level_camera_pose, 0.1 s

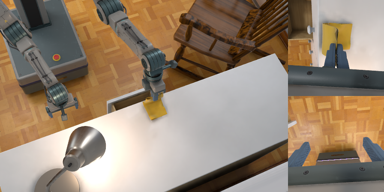R -236 1556 559, 0 100 0, -92 0 -39, 110. L 158 1306 539, 13 94 -30, 37 -33 -87, 3. Camera 2216, 8 92 38, 100 -9 0
R441889390500600500408500461110 L540826385513594470537467413003

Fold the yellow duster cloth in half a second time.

L542829379514594469538466414000
